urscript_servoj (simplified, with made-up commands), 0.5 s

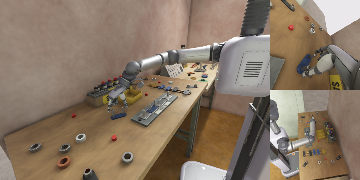R joints 85 5 90 75 -111 -54 27, 532 190 45, 0 0 -100, 66 75 0, 50, tips 12 -4 105, 13 82 105, 5 36 62, -8 34 55. Torso joints 706. Base. Camera 233 609 340, 40 -84 -38, -91 -41 -6
servoj([1.4784, 0.0909, 1.5634, 1.3092, -1.9299, -0.9383, 0.4690])
rq_move(96)
set_thumb([0.012, -0.004, 0.105])
set_index([0.013, 0.082, 0.105])
set_middle([0.005, 0.036, 0.062])
set_ring([-0.008, 0.034, 0.055])
set_torso([0.706])
set_base([0.000, 0.000, 0.0000])

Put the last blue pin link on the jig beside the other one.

servoj([1.4774, 0.0903, 1.5601, 1.3083, -1.9313, -0.9352, 0.4703])
rq_move(133)
set_thumb([0.013, 0.005, 0.105])
set_index([0.013, 0.076, 0.105])
set_base([0.000, 0.000, 0.0001])
